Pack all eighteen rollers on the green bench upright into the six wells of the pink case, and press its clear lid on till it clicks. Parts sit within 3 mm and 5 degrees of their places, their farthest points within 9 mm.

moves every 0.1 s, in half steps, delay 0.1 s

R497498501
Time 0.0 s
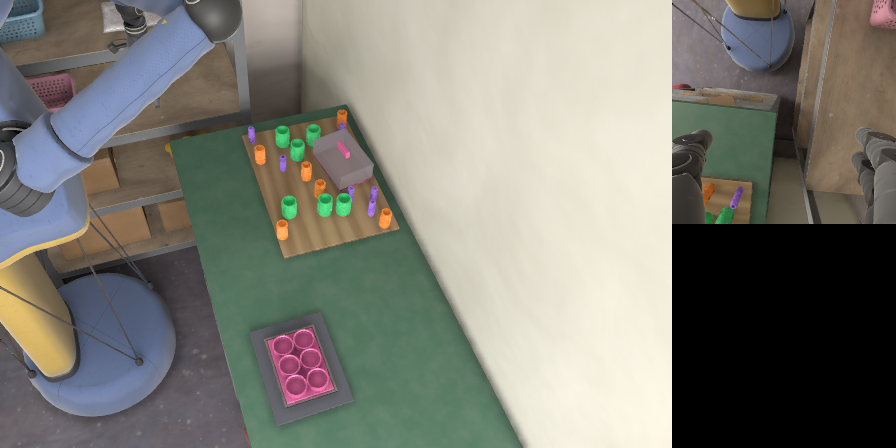C553 R379812609500600500461500592152t500408677i515590678m485590678e447693531

R497496501
R497488501e503492499
R497476501e503480499
R497466501e503468499
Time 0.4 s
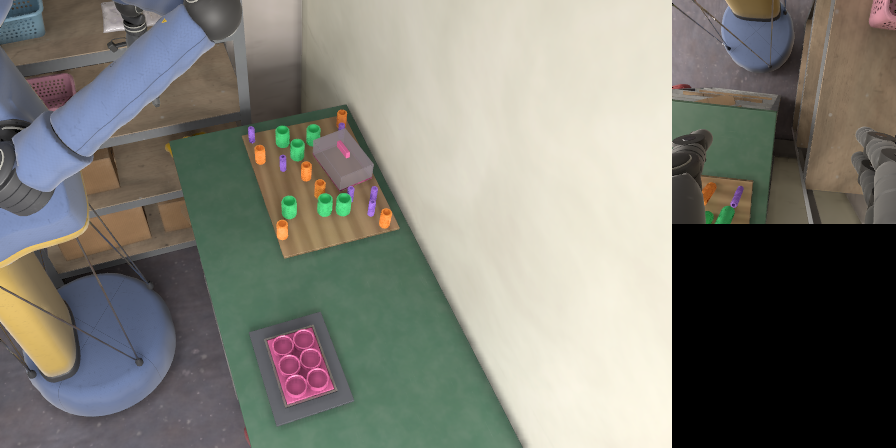C553 R379809609500600500461500592152t500408677i515590678m485590678e447690531

R497458501e503462499
R497448501e501456498
R497446501e500454496
R497452501e501458498
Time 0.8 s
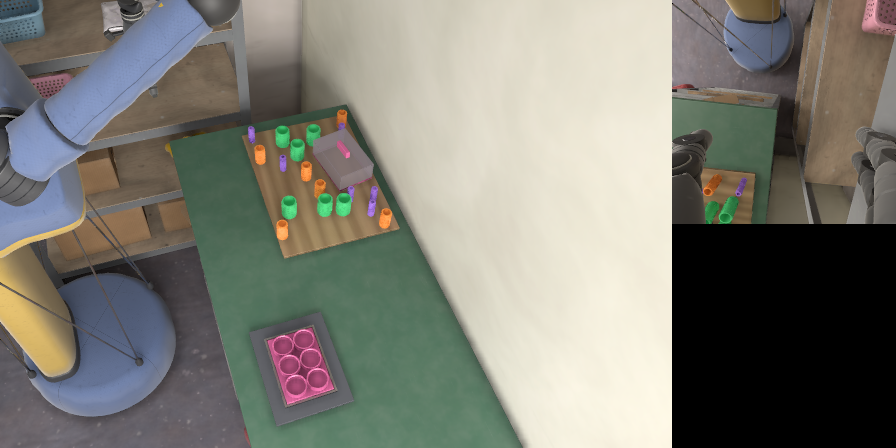C553 R379798609500600500461500592152t500408677i515590678m485590678e447680531

R496454502e503460499
R496456502e503460499
R497456501e503460499
R496456500e503460499
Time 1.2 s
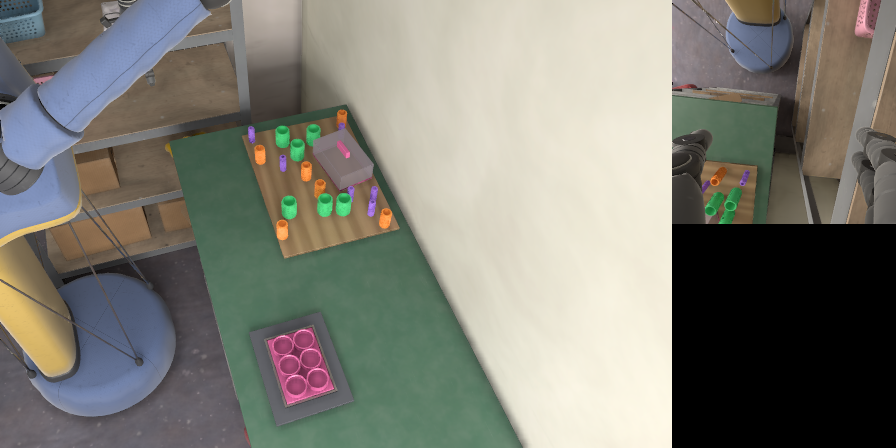C553 R379789609500600500461500592152t500408677i515590678m485590678e447671531

R496456500e503460499
R497454501e501460498
R497458501e503462499
R496458502e503462499
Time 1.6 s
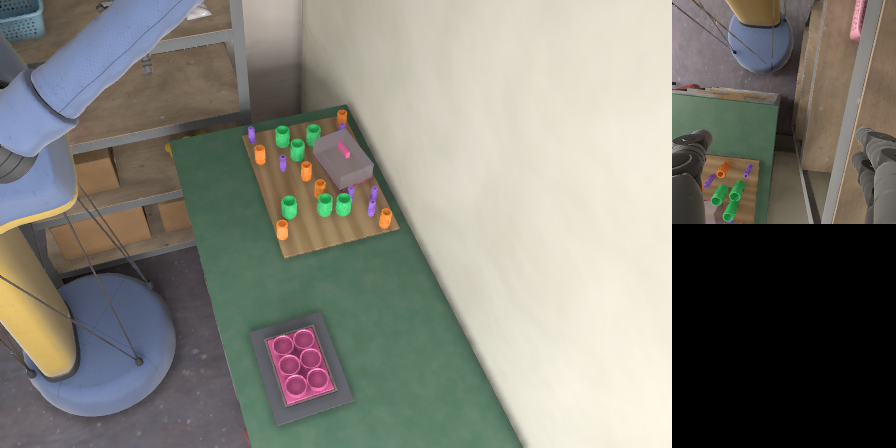C553 R379779609500600500461500592152t500408677i515590678m485590678e447661530

R496458502e503462499
R497458501e503462499
R497456501e503460499
R497456501e503460499
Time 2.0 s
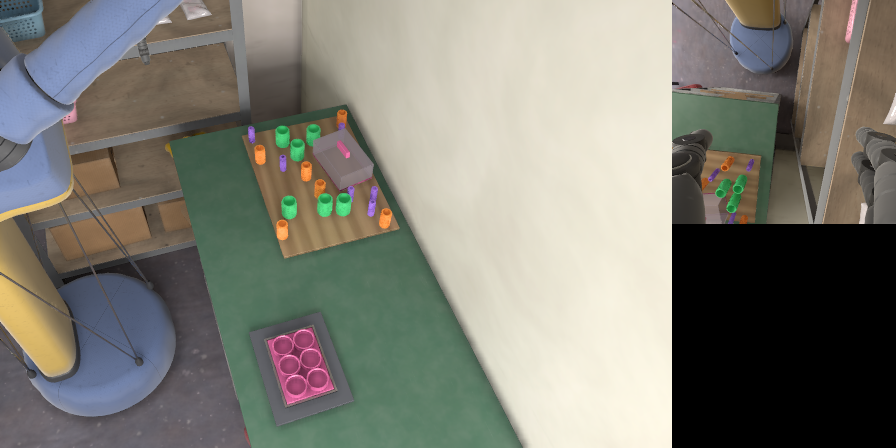C553 R379770609500600500461500592152t500408677i515590678m485590678e447652531

R496458500e503462499
R495464501e503466502
R496474502e502472504
R497484501e503486502
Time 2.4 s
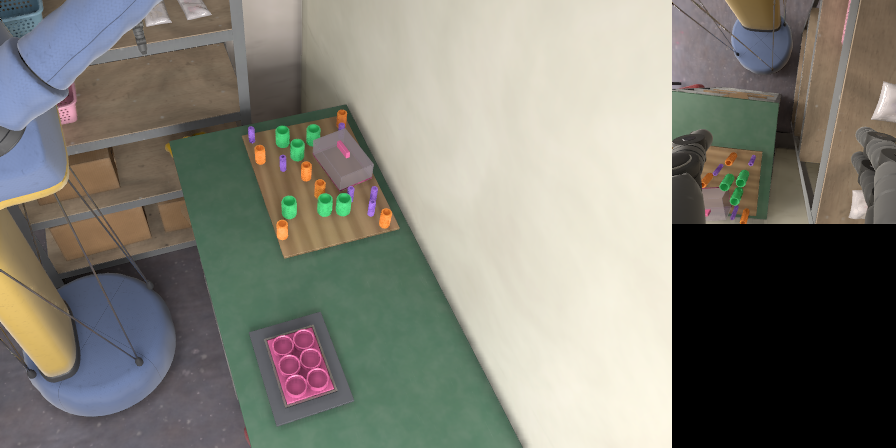C553 R379762609500600500461500592152t500408677i515590678m485590678e447644531

R497494501e504498498
hold
hold
hold
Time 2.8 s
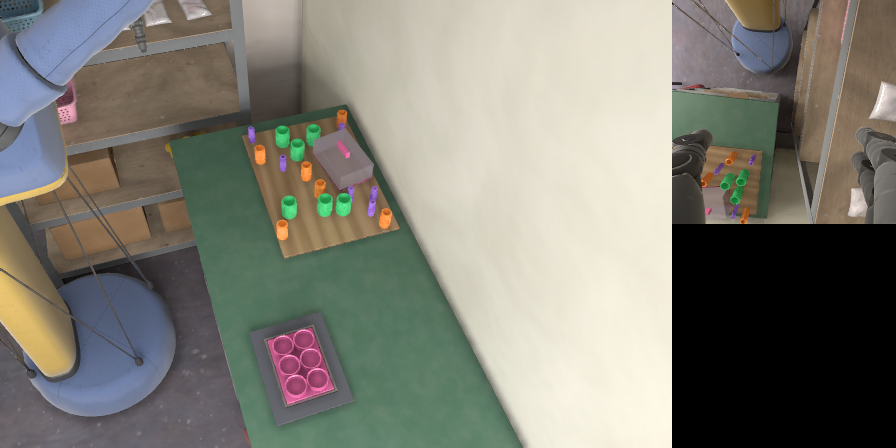C553 R379762609500600500461500592152t500408677i515590678m485590678e447643531

hold
R513506494500496500500t500507500i500493500m500493500
R534514486500492500500t500512500i500488500m500488500
R562524474500490500500t500511500i500489500m500489500
R582532465498486499500t500509499i500490499m500490499
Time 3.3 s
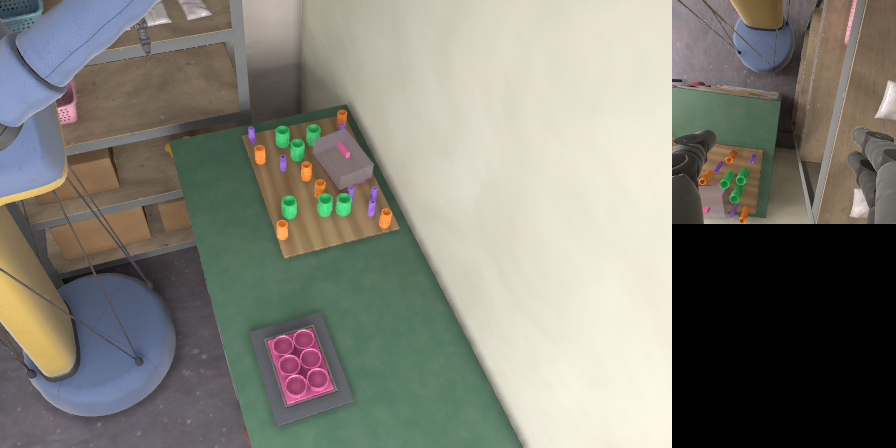C553 R384764607500600500457500590140t500418677i515580679m485580679e451645525

R589538460498482499500t500507499i500489499m500489499
R591538461500482500500t500506500i500489500m500489500e541522431
R591538461501482498500t500506500i500488500m500488500e538520429
R588538462501482498500t500507500i500488500m500488500e534522432
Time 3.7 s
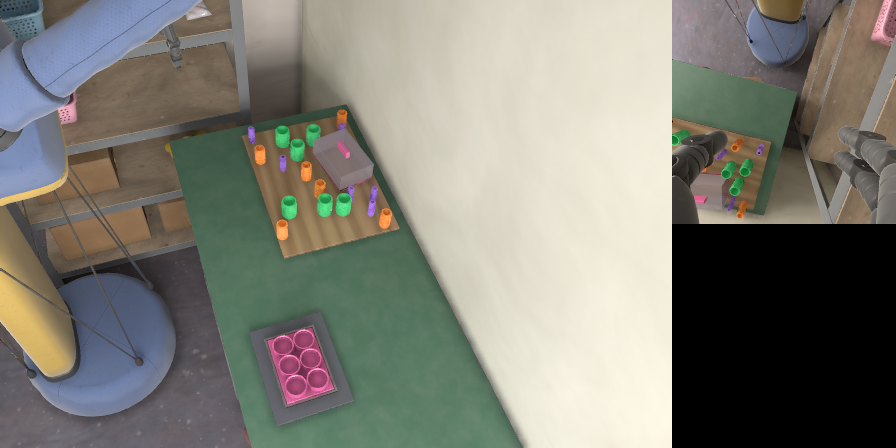C553 R405773598499600500445500584118t500427677i515567678m485567678e461651511

R588538462499482497500t500508500i500488500m500488500
R591538461499484497500t500508500i500488500m500488500
R593538462501484498500t500509500i500488500m500488500
R593538462500482500500t500509500i500488500m500488500
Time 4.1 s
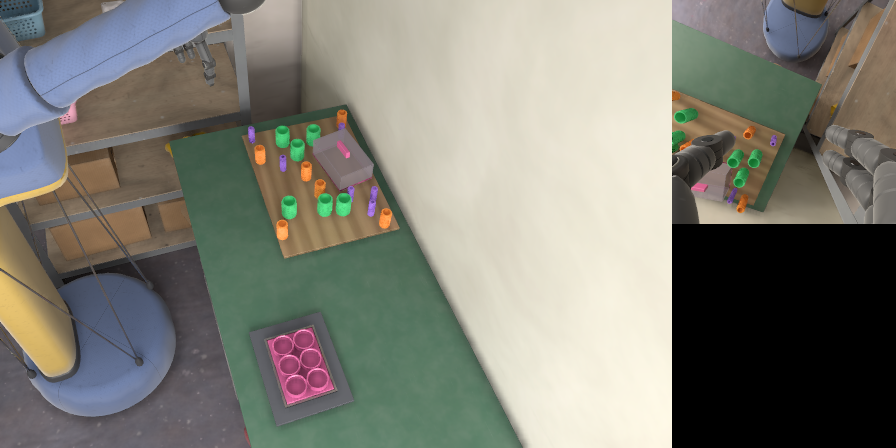C553 R426782589500600500435500576093t500436677i515552678m485552678e468657496

R591538461498482499500t500510500i500488500m500488500e521524442
R591538461499482497500t500510500i500488500m500488500e517520445
R590538463501482498500t500510500i500495500m500495500e516524447
R591538461501484498500t500512500i500495500m500495500e515526448
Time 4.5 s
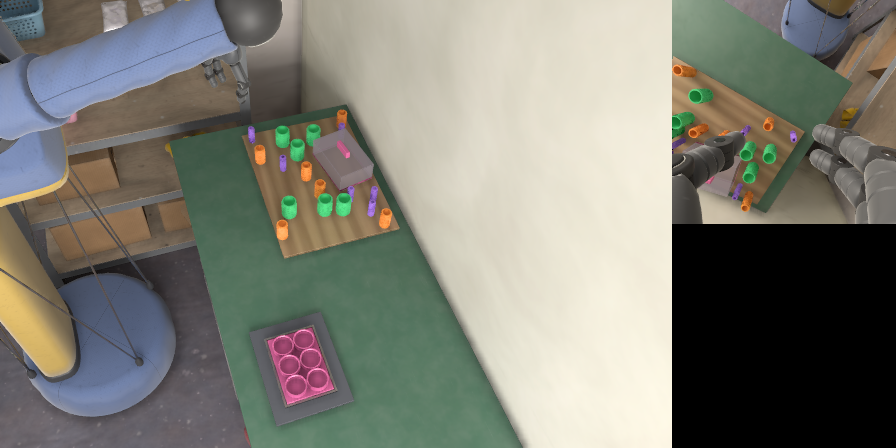C553 R447791581499600500424500565067t500449677i515538678m485538678e472662484

R594538461499484497500t500512500
R593538462499482497500t500503500i500499500m500499500
R590538463501482498500t500505499i500494499m500494499
R591536461501482498500t500504500i500499500m500499500e509524461
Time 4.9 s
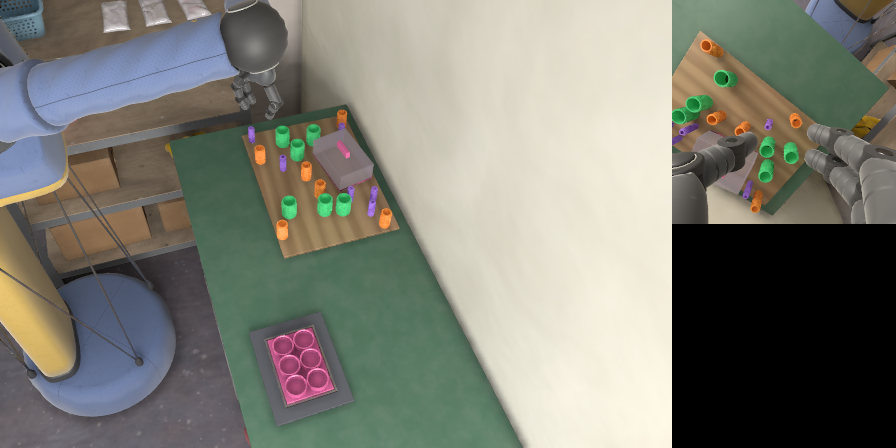C553 R469801572499600500416500555054t500459677i515535678m485535678e474668474

R591536461501482498500t500505499i500497499m500497499e507520474
R591538461499482497500t500511498i500493499m500493499
R591538461499484497500t500501500i500502500m500502500
R593538462501484498500t500499501e513546475
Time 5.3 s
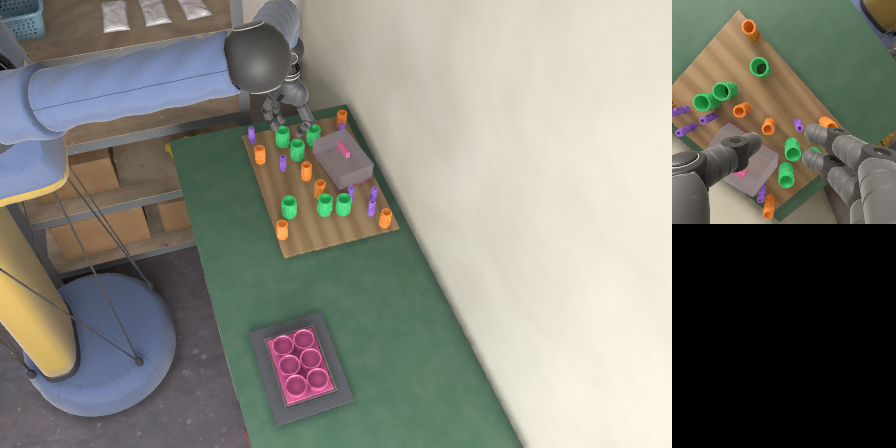C553 R490810563499600499409500542039t500468675i515529677m485529677e476672468

R593538462501482498500e515558472
R591538461499482497500e513556478
R593536462500482496500e513564478
R593536462502482497500
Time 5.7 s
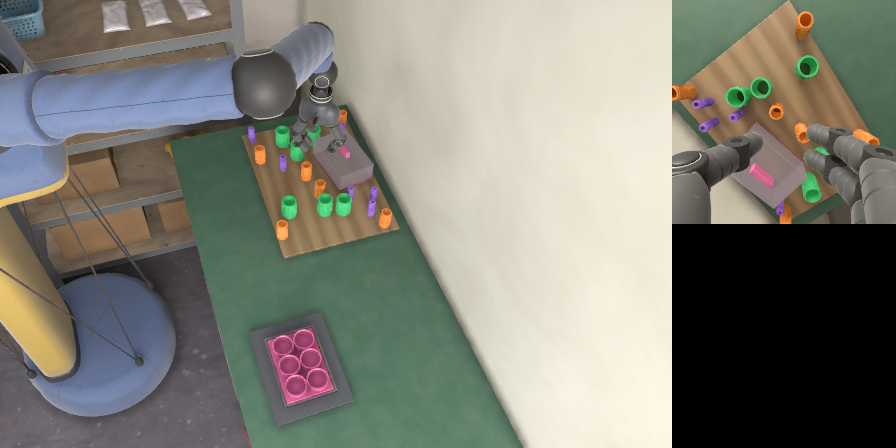C553 R511819554499600500405499530047t500465677i515534678m485534678e479684462

R589540460501482498500
R590536463499482497500e508546510
R582534468499478497500e509558508
R574532470499476497500e507544516
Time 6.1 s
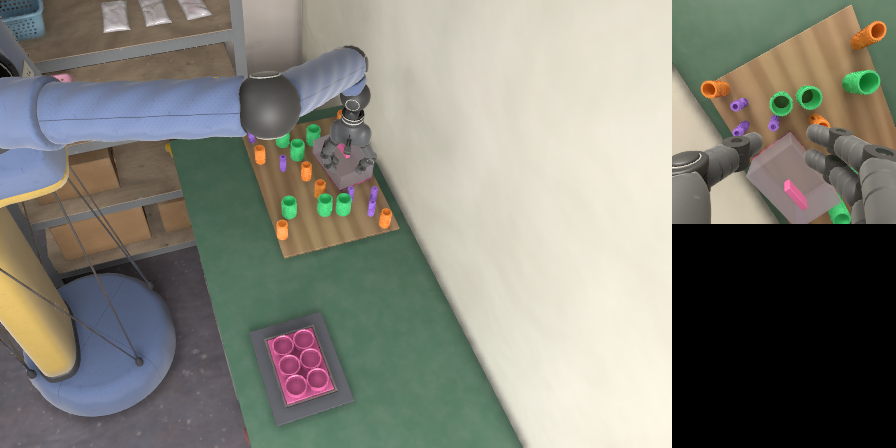C553 R532828545499600500401499515047t500465677i515534678m485534678e480694462

R565532474499484497500e504532524
R555530479e505548515
R539532486e506560506
R523532488
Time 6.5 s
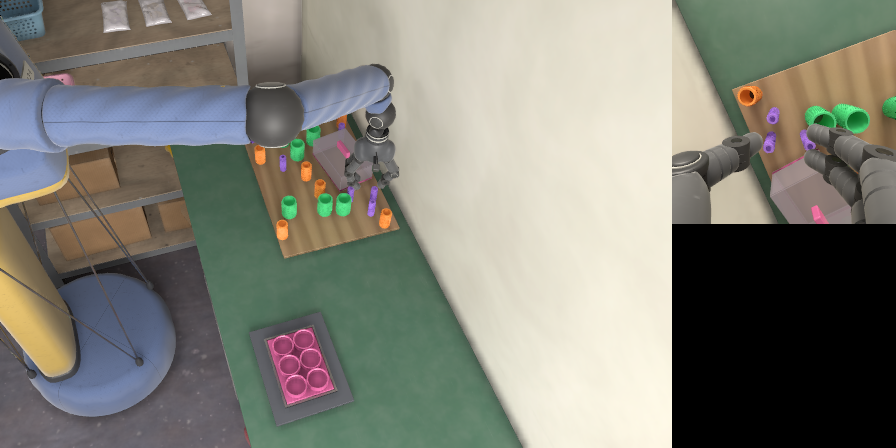C553 R546836539499600500400499506047t500465677i515534678m485534678e481703465

R509518496
hold
R495496504501500498500
hold
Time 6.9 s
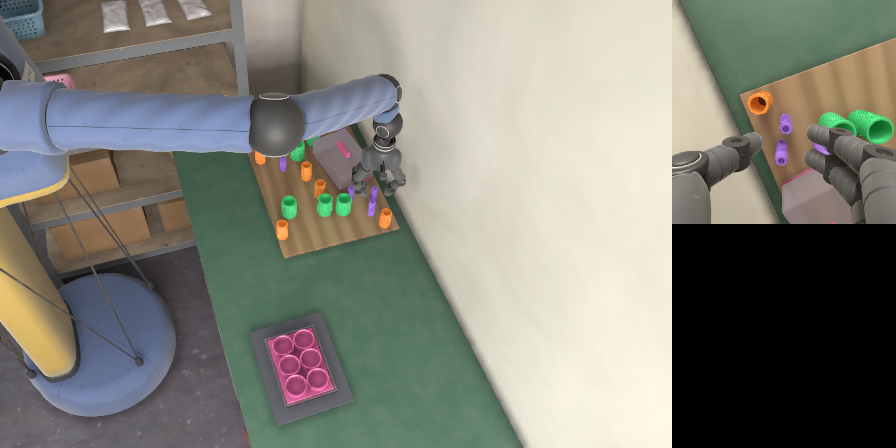C553 R549839538500600500400500506047t500465677i515534678m485534678e482705465

R496500500t500504500i500497500m500497500
R498512499t500505500i500490500m500490500
R499526497t500505500
R498534499t500505500i500496500m500496500
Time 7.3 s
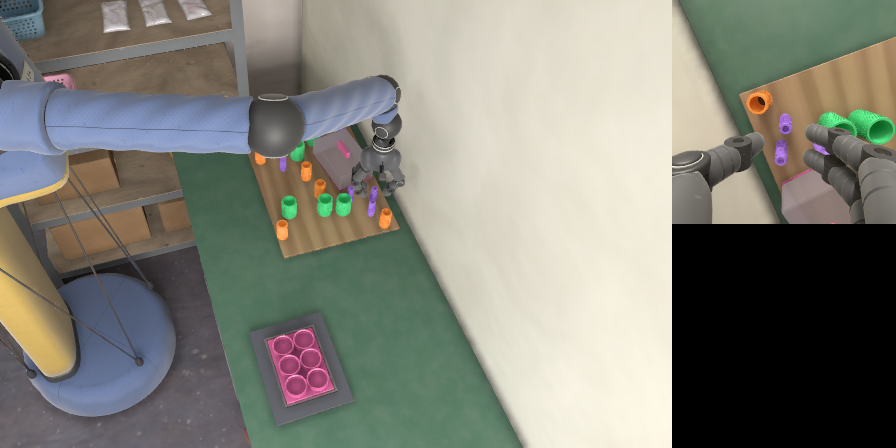C553 R549842538500600500400500506037t500469677i515529678m485529678e482708466

R498536499t500501500i500501500m500501500
R497536501t500505499i500497500m500497500
R496532500t500502500i500498500m500498500
R497520501t500505499i500497500m500497500
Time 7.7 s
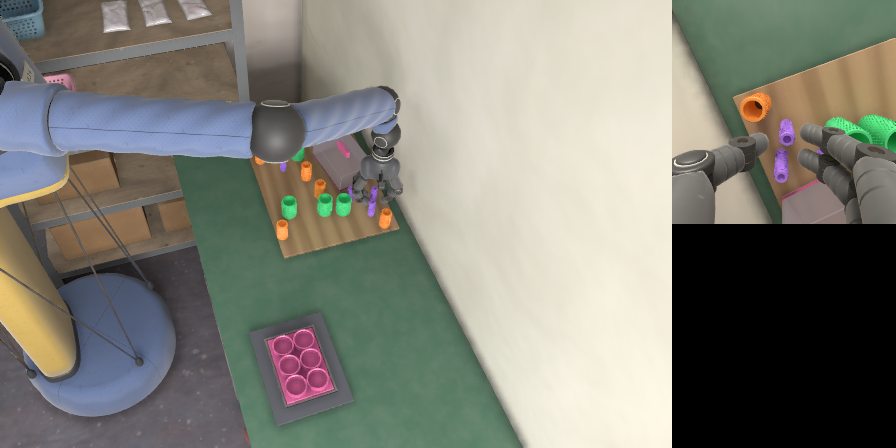C553 R549851538500600500400500506029t500473676i515525678m485525678e482713467

R497510501t500499500i500501500m500501500
R496504502t500500501i500500501m500500501
Rt500499501
hold
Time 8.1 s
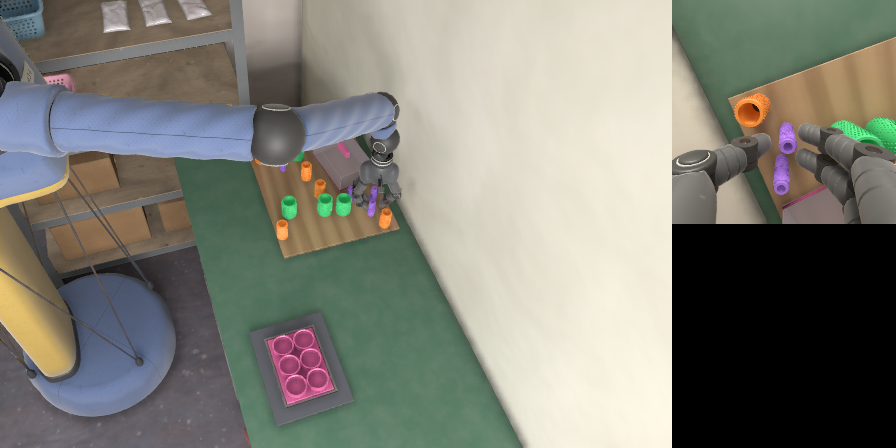C553 R549853538500600500400500506028t500474677i515525678m485525678e482715468

hold
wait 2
R496494500
R493492500
hold
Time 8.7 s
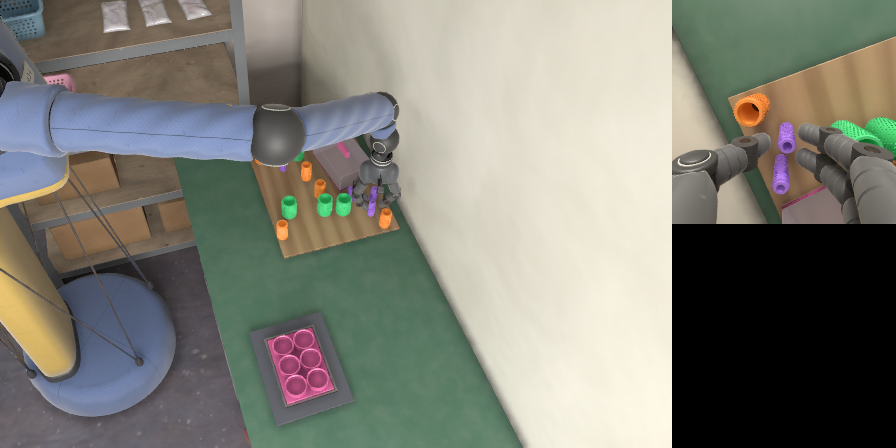C553 R549853538500600500400500506028t500474677i515524679m485524679e482714467

hold
hold
Rt500505500i500494500m500494500
hold
Rt500506500i500494500m500494500
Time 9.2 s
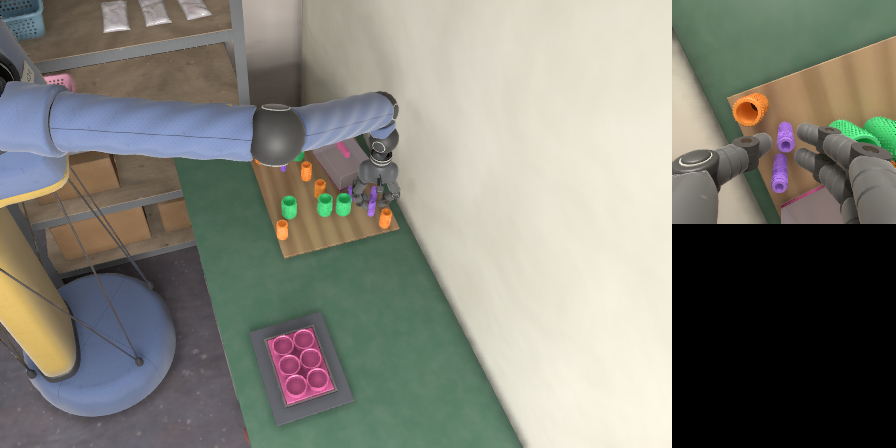C553 R549853538500600500400500506020t500478677i515520679m485520679e482714467

Rt500506500i500494500m500494500
Rt500505500i500494500m500494500
Rt500505500i500493500m500493500
Rt500501499i500498499m500493499
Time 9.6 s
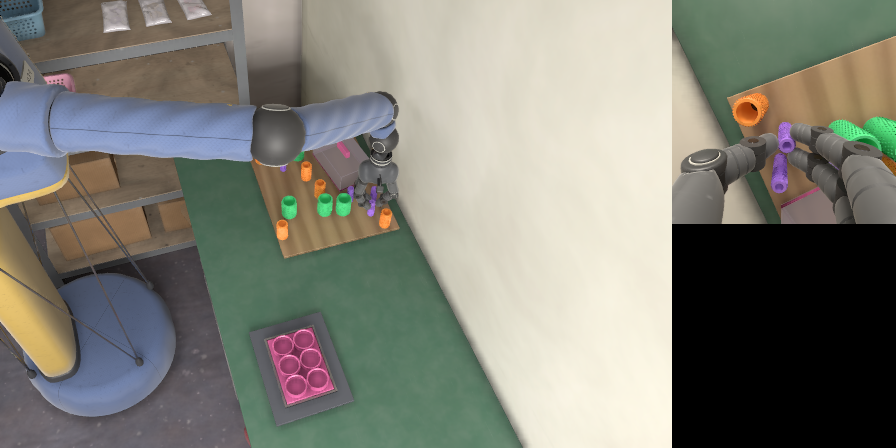C553 R548853538500600500400500506009t500483677i515515679m485514679e482714467

Rt500504498i500496498m500497498
Rt500511495i500491496m500493496
Rt500518493i500487495m500489495
R497490498t500517493i500487495m500488495
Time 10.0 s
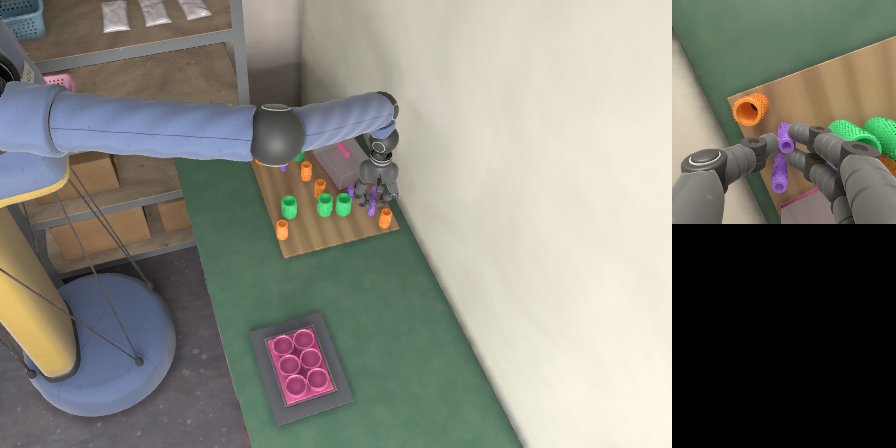C553 R549853538500600500400500506005t500485676i515513678m485512678e482714467

R493478491
R490468473i500487495m500487495
R481468442500504500500t500516493
R473472416500506500500i500486494e494476417
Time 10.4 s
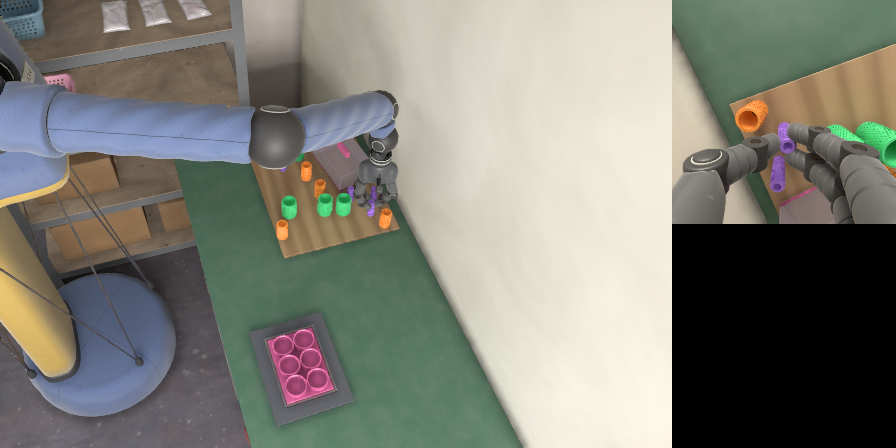C553 R547848531500600500400500507004t500485676i515513678m485512678e481710458

R470480403500508500500t500517492m500486494
R471484401500510500500t500518492i500485494
R471488401499510502500
R470488403499508502500
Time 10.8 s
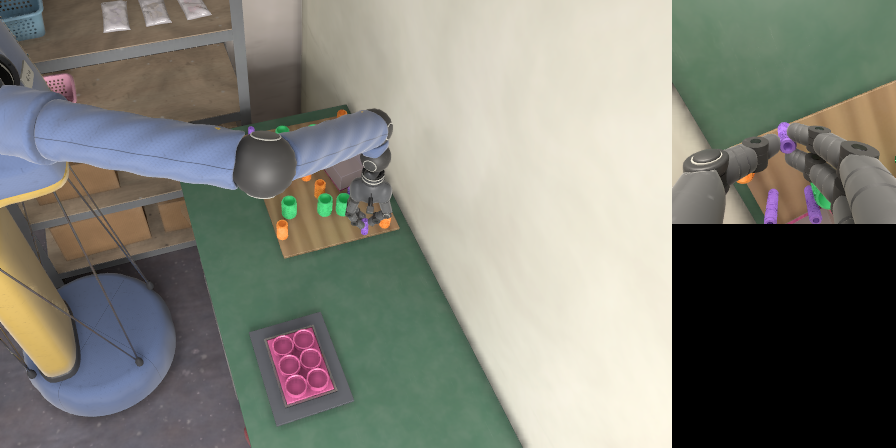C553 R541845509501600500401501514004t500486676i515512678m485512678e478706436

R470488403499508502500e475490417
R471488401500508500500
R471488401500508500500
R471486401499508502500
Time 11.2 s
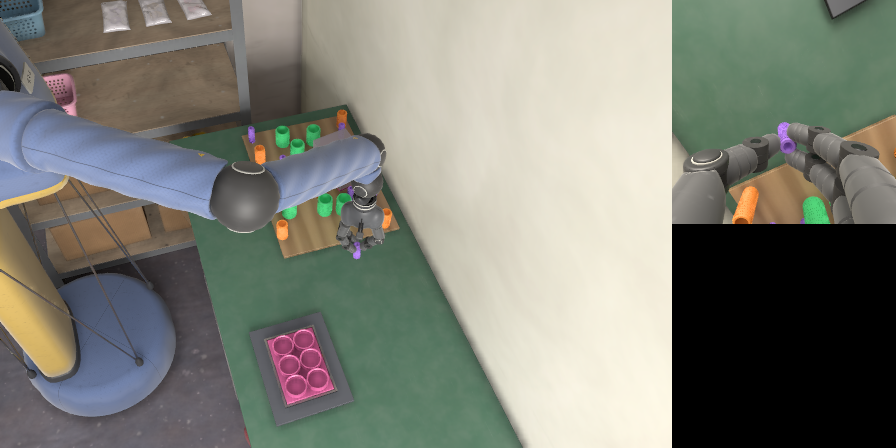C553 R535843487501600500402501520004t500486676i515512678m485512678e470703415

R468488401499508502500e462518416
R470488403499508502500e456524410
R469488400499508502500e455516419
R471488401500508500500e452504424
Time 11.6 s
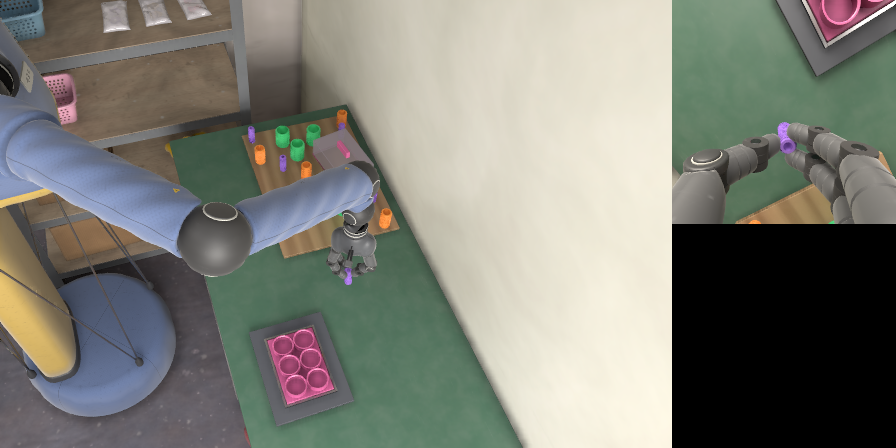C553 R529841465500600500403500526004t500486676i515512678m485512678e460706395

R472488404500508500500e452500429
R470488403499508502500
R471486401499508502500
R469490400500508500500
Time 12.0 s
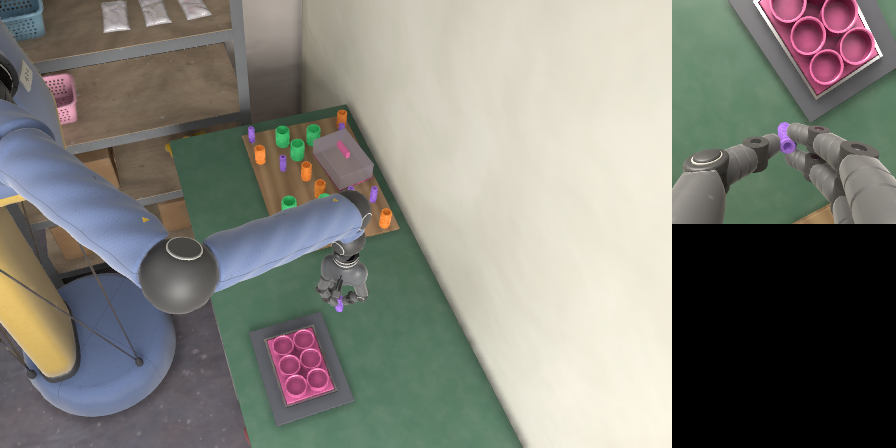C553 R523839442500600500405500532004t500486676i515512678m485512678e448706378

R471486401498508499500
R470488403498508499500
R469490404499510502500
R471492408499510502500
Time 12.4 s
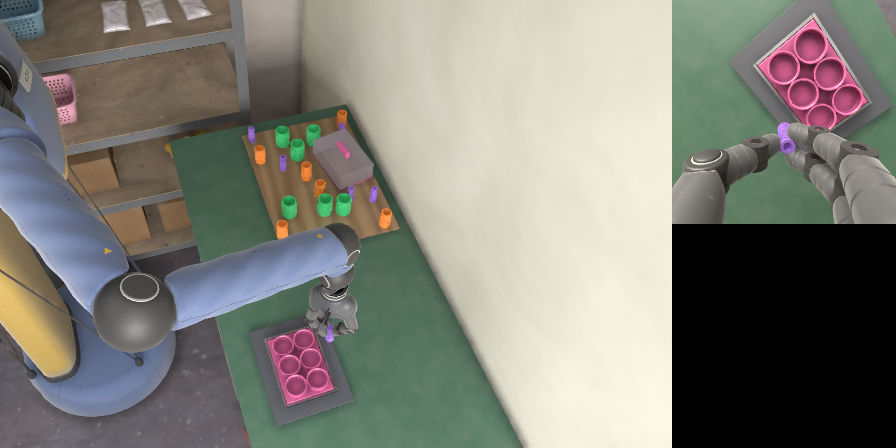C553 R516837420500600500407500538004t500486676i515512678m485512678e434708364

R476494420
R481502435498504499500
R487512455
R489516475
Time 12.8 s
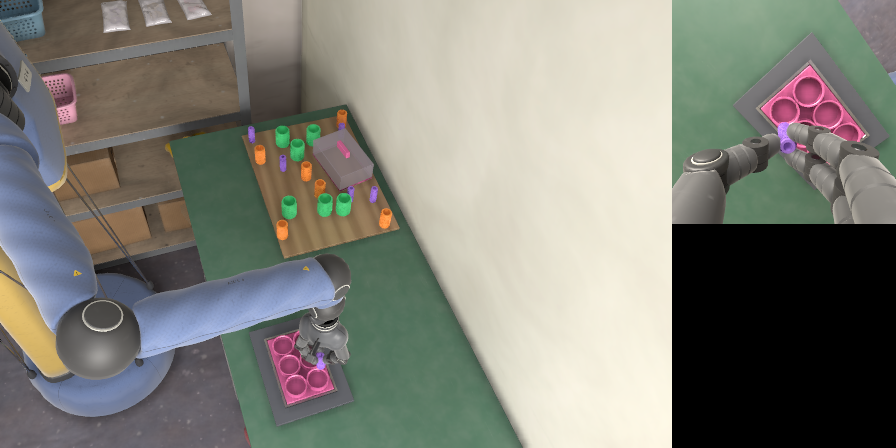C553 R513838405501600500409500541004t500486676i515512678m485512678e425711356

R493508489
hold
hold
R498510503501500505500
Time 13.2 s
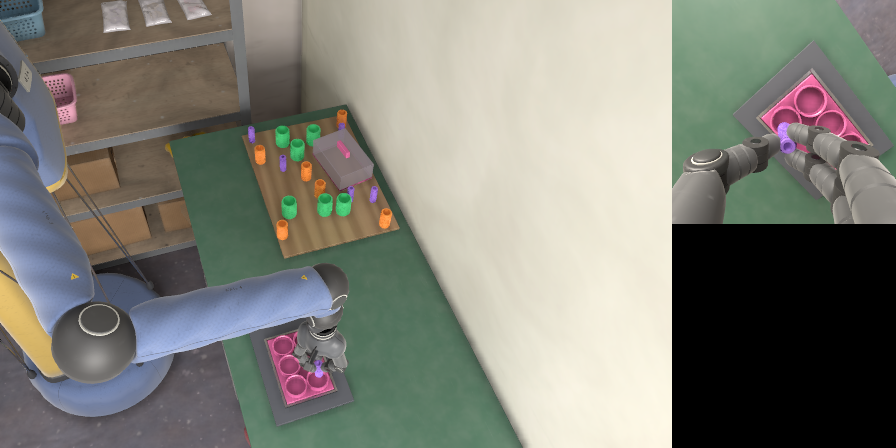C553 R512840404501600500409501541004t500486676i515512678m485512678e424711356

R499524502504500512500
R499530502
R499530502501500503500
R496528500
